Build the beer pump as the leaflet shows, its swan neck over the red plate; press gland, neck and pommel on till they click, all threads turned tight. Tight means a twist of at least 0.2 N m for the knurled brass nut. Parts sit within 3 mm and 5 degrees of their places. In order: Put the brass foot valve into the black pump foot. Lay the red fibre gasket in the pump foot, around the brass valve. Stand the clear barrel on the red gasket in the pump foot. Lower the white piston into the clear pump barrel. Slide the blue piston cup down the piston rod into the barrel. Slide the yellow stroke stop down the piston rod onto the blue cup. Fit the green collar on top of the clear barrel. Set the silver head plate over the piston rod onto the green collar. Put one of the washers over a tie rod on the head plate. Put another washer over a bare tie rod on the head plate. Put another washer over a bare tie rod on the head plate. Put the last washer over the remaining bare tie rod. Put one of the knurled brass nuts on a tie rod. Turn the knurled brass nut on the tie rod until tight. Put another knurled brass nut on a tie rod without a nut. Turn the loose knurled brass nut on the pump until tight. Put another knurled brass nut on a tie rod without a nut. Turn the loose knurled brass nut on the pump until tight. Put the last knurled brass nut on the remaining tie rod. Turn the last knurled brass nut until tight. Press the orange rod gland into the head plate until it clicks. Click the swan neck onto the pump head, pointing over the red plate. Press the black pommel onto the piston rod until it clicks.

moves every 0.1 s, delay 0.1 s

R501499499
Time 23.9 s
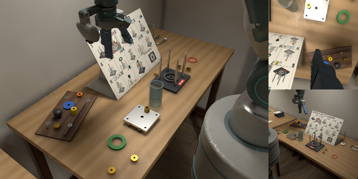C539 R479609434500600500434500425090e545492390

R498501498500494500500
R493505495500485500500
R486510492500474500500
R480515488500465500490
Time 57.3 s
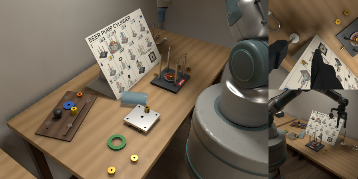C539 R535618544500600499508499400051e561524461

R504507538502473500500
R503506527502480500500
R501502513501489500500
hold
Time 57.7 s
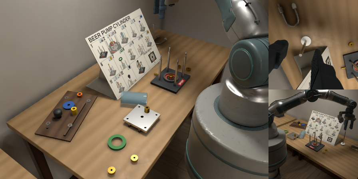C539 R537622559500600500542500409051e561539469

R500498498501500500500
hold
hold
hold
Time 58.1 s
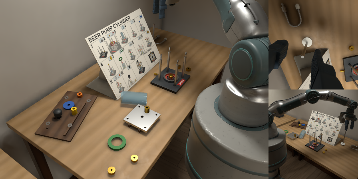C539 R537622560500600500543500410051e561538469

hold
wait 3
R495494487500504500500
R489490475500509500500
R483483462501513500500
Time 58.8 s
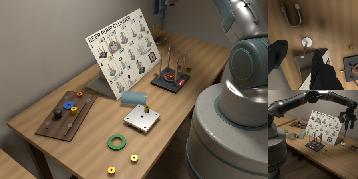C539 R536621557500600500539500408051e560532466

R479482455500516500500
R476482451500518500500
R474486451500519500500
R473492450499519500500
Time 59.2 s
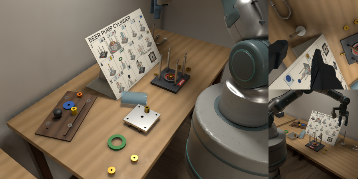C539 R528615541500600501520501402051e558519456

R472498450499519500500
R471501450499520500500
R470501451499520501500
R470501451500520501500
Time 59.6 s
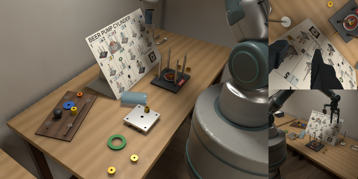C539 R515614518500600501488501401051e553506441

R470501452500520500500
R468502452499520500500
R467502453499520501500
R466502454500520501500
